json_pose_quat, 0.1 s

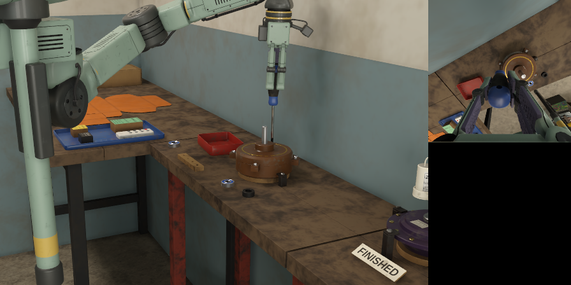R 734 -197 1023, -1 3 -100, -75 -66 -1, 31. Base. Camera -400 -1068 1282, 69 66 -28, 69 -72 0
{"arm": {"position": [0.734, -0.197, 1.023], "rotation": [0.011, -0.911, 0.412, 0.009], "gripper": 0.031}, "base": [0.000, 0.000, 0.000]}

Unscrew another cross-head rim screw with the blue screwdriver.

{"arm": {"position": [0.734, -0.197, 1.024], "rotation": [0.013, -0.780, 0.626, 0.006], "gripper": 0.022}}
